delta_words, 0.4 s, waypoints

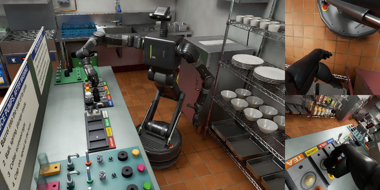R -341 708 1392, 0 100 1, 64 0 -77, 34, tips 16 23 124, 23 72 125, 7 71 125, -10 43 56, -22 42 51. L 564 1277 1731, 37 68 63, 35 -73 59, 96, tips 15 12 123, 21 -106 124, 4 -106 125, -13 -107 122, -28 -104 102. Base. Camera 1705, 1 50 87, 100 -2 0

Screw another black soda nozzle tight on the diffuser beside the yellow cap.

R left 2 down 25 away 1 close 15t502521494i498488497m500490497r500500500l500500500 L right 0
